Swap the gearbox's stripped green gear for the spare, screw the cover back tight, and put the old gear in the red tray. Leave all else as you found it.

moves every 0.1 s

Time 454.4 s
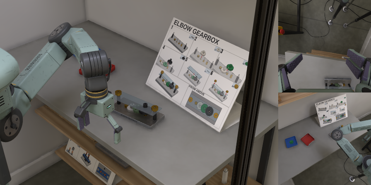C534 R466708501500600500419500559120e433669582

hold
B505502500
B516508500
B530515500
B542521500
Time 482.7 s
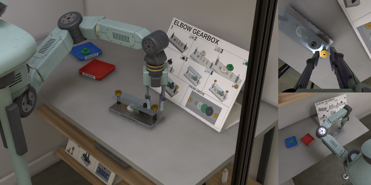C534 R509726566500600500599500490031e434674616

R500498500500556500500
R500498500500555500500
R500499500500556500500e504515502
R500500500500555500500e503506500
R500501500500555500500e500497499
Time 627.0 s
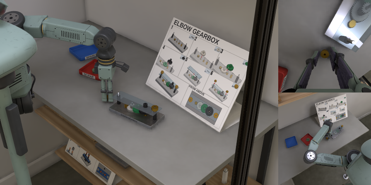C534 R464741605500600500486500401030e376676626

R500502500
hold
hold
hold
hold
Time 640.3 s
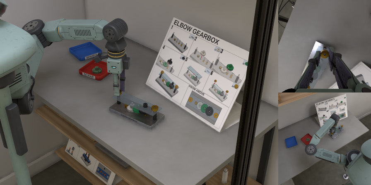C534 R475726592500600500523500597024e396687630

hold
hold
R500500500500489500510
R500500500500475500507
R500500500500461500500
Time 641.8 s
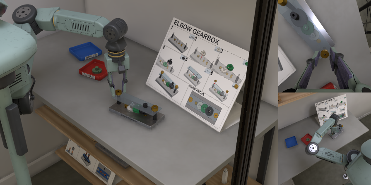C534 R475726592500600500407500463031e390670625

R500500500500445500500e500500500
R500500500500445500500e500500500
R500500500500445500500e500502501
R500500500500444500500e500500500
R500500500500444500500e500500500
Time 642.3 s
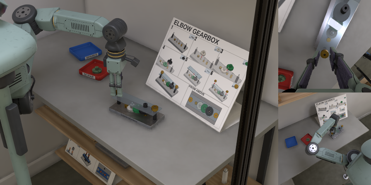C534 R475727592500600500485500401031e390670625

R500500500500445500500e500498499
R500500500500444500500e501501500
R500500500500445500500e500500500
R500500500500445500500e501501500
R500500500500444500500e500499500
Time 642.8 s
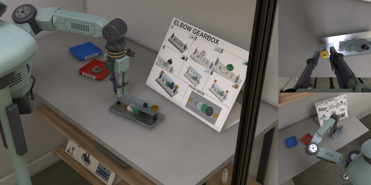C534 R475727592500600500577500436031e390669625

R500500500500444500500e501501500
R500500500500444500500e500499500
R500500500500445500500e500500500
R500500500500444500500e500497499
R500500500500446500500
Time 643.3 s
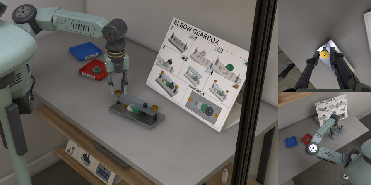C534 R475727592500600500597500524031e391669625

R500500500500456500500e497487495
R500500500500470500484
R499500500499494500500
R500500500500518500500
R500500500500538500500
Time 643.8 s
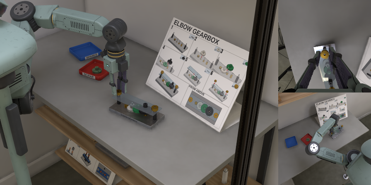C534 R475727592500600500578500562025e390666624

R500500500500550500500
R500500500500555500500e505525509
R500500500500557500500
R500500500500555500500
R500500500500555500500
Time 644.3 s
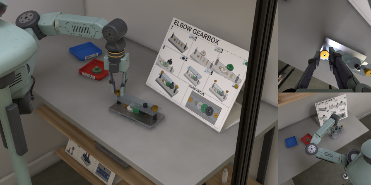C534 R475727592500600500597500478024e392678628

R500500500500555500500e501507502
R500500500500556500500e501504501
R500500500500556500500e499500500
R500500500500556500500e499500500
R500500500500556500500e501501500
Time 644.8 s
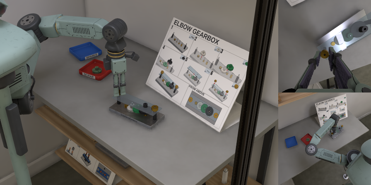C534 R475727592500600500522500402024e393680629

R500500500500556500500e500497499
R500500500500557500500
R500500500500556500500e499499500
R500500500500556500500e501500500
R500500500500555500500e499499500
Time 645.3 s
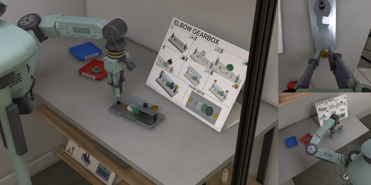C534 R475727592500600500427500431024e393680629

R500500500500557500500e499499500
R500500500501556500500e502501500
R500500500501556500500e499498500
R500500500500556500500
R500500500500556500500e500497499
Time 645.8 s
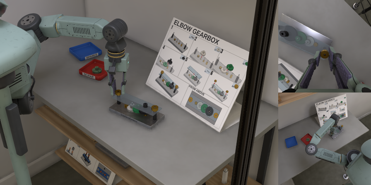C534 R475727592500600500404500528024e393681629

R500500500500557500500e500500500
R500500500500556500500e499499500
R500500500500555500500e500497499
R500500500500555500500
R500500500500554500500
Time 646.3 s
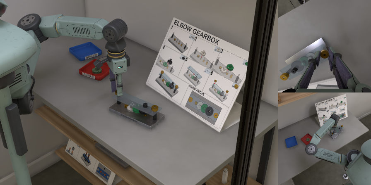C534 R475727592500600500475500597024e393681629

R500500500500545500500
R500500500500532500500
R500500500500518500500
hold
hold
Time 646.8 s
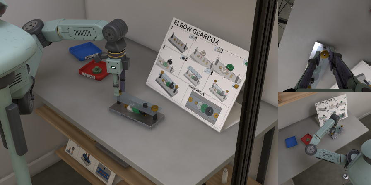C534 R475727592500600500526500597024e395686630

hold
R500500500500488500510
R500500500500475500507
R500500500500461500500
R500500500500450500500
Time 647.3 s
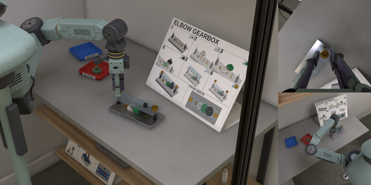C534 R475727592500600500492500600031e394683629

R500500500500445500500
R500500500500445500500e492478495
R500499500500445500500
R500500501500444500500
R500500500500444499500
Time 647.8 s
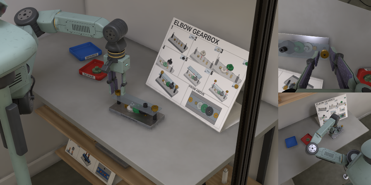C534 R475727592499600500410499544031e391672626

R500500500500445499500e497495498
R500499500500445500500e498501501
R500500500499444500500e501503501
R500500500500444500500e500499500
R500500500500444500500e500502501
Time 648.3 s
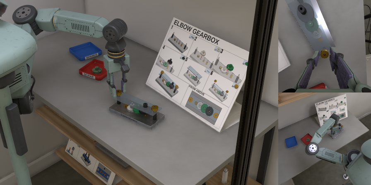C534 R475727592500600500416500445031e391670626

R500500500500444500500e500499499
R500500500500445500500e500501500
R500500500500445500500
R500500500500444500500e500500500
R500500500500445500500e500500500
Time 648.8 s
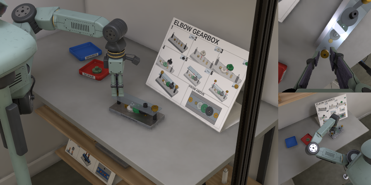C534 R474727592500600500505500400031e390669625

R501500500500445500500e501503501
R500500500500444500500e500497499
R500500500500443500500e500502501
R499500500500444500500e500498499
R500500500500444500500e501503501
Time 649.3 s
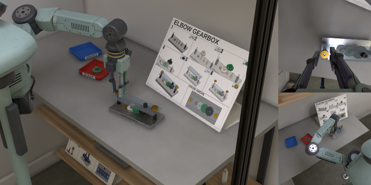C534 R475727592500600500588500452031e390669625

R500500500500444500500e500498499
R500500500500445500500e501501500
R500500500500444500500e500497499
R500500500500446500500
R500500500500456500500
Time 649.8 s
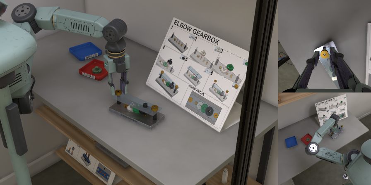C534 R475727592500600500586500551031e390667624

R500500500500469500483
R500500500500494500500
R500500500500518500500e501512505
R500500500500538500500
R500500500500551500500
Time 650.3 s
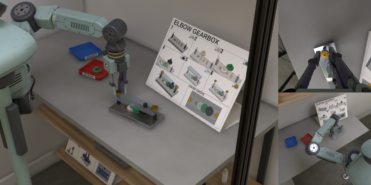C534 R475727592500600500588500548024e390668625

R500500500500555500500
R500500500500556500500
R500500500500556500500e506524507
R500500500500556500500
R500500500500556500500
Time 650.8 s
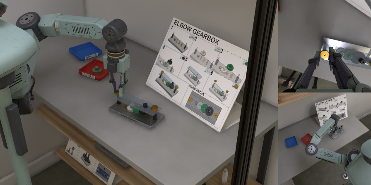C534 R475727592500600500586500449024e393679628

R500500500500555500500e500503501
R500500500500555500500
R500500500500556500500e500497499
R500500500500557501500
R500500500500555500500e500497499
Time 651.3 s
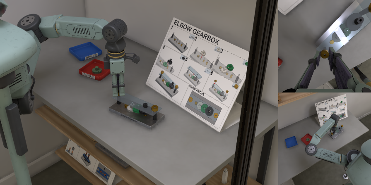C534 R475727592500600500501500400024e393681629

R500500500500556500500e499496499
R500500500500556500500e501501500
R500500500500555500500e499499500
R500500500500557500500
R500500500500556500500e501497499
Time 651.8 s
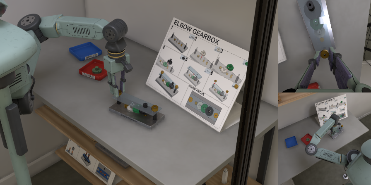C534 R475727592500600500414500449023e393681629

R500500500500556500500
R500500500500555500500e499499500
R500500500500555500500e499496499
R500500500500555500500e500500500
R500500500500555500500e500499500
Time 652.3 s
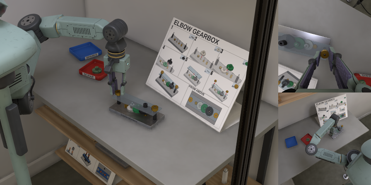C534 R475727592500600500412500548023e393681629

R500500500500555500500
R500500500500556500500e499496499
R500500500500556500500
R500500500500554500500e502509502
R500500500500545500500
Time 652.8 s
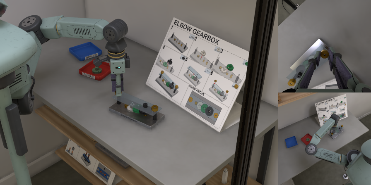C534 R475727592500600500495500600023e394682629

R500500500500532500500
R500500500500517500500
hold
hold
R500500500500488500510
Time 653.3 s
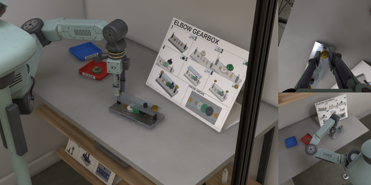C534 R475727592500600500526500597023e395685630

R500500500500475500507
R500500500500461500500
R500500500500450500500
R500500501500445500500
R500499500500445499500e493478494
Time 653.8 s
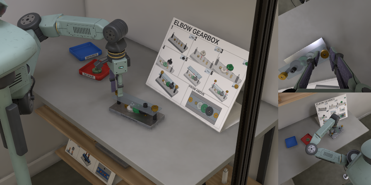C534 R475727592499600500453500589031e393678628

R500500500500444499500
R500500500500444500500
R500500500500445500500e497488496
R500499500500444500500e498494498
R500500500500444500500e499500500
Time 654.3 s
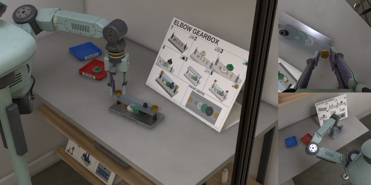C534 R475727592500600500400500505031e391669625

R500500501500444500500e499500500
R500500500500444499500e499502501
R500500500500445499500e499500500
R500500500500445500500e500500500
R500500500500444500500e500500500
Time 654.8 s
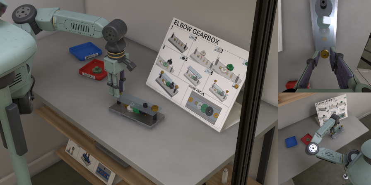C534 R475727592500600500445500416031e391669625

R500500500500444500500e500502501
R500500500500444500500e499500500
R500500500500445500500e500500500
R500500500500444500500e499499500
R500500500500444500500e500501501
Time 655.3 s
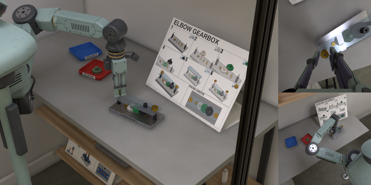C534 R475727592500600500544500410031e391670625

R500500500500444500500e500500500
R500500500500445500500e500501500
R500500500500444500500e499499500
R500500500500445500500e500501501
R500500500500444500500e500499500
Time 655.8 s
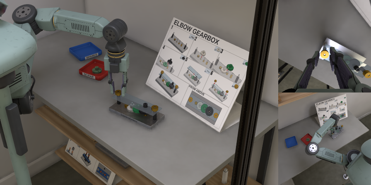C534 R475727592500600500600500492031e391670625

R500500500500444500500e499495498
R500500500500447500500e500499499
R500500500500457500500
R500500500500470500484e499495498
R500500500500494500500
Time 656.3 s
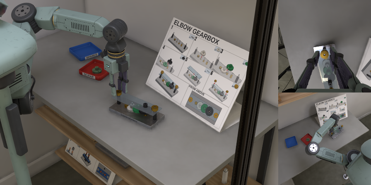C534 R475727592500600500571500571030e390668625

R500500499500518500500
R500500500500536500500
R500500500500548500500
R500500500500553500500e504523508
R500500500500554500500
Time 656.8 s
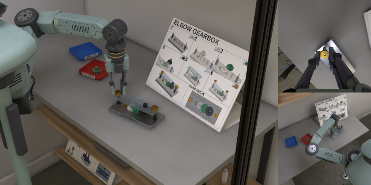C534 R475727592500600500599500512024e392675627

R500500500500552500500
R500500500500553500500e502509502
R500500500500553500500e500501500
R500500500500554500500
R500500500500554500500e500500500
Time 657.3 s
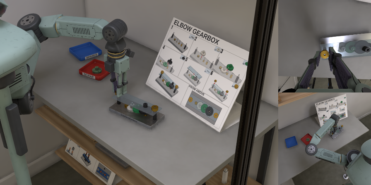C534 R475727592500600500565500424024e393681629

R500500500500553500500
R500500500500553500500e500497499
R500500500500554500500e499497499
R500500500500553500500
R500500500500555500500e501500500
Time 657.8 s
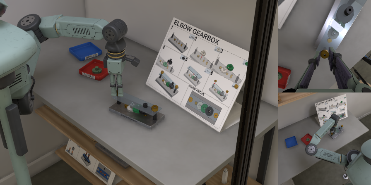C534 R475727592500600500472500404024e393681629

R500500500500553500500
R500500500500554500500e500497499
R500500500500553500500e499496499
R500500500500554500500
R500500500500554500500e501500500
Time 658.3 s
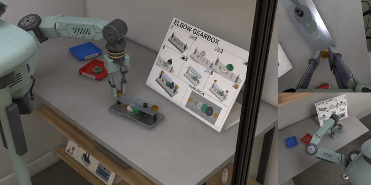C534 R475727592500600500404500471024e393682629

R500500500500553500500e499499500
R500500500500553500500e499496499
R500500500500553500500e500497499
R500500500500555500500
R500500500500553500500e500500500
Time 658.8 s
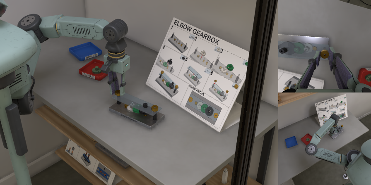C534 R475727592500600500423500563024e394681629

R500500500500544499500e498495499
R500500500500531500500
R500500500501518500500
R500500500
R500500500500502500500
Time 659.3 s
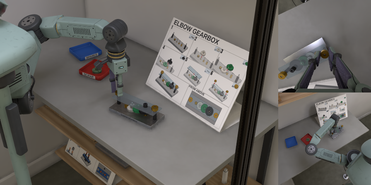C534 R475727592500600500461500592024e393681629

hold
hold
R500500500500508500500
R500500500500515500500
R500500500500518500500
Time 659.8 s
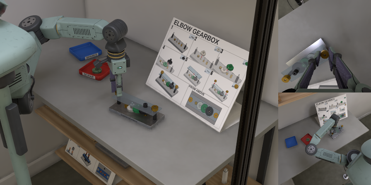C534 R474727592500600500473500596024e394682629

R501500500500518500500
R500500500500512500500
hold
hold
R500500500500501500510
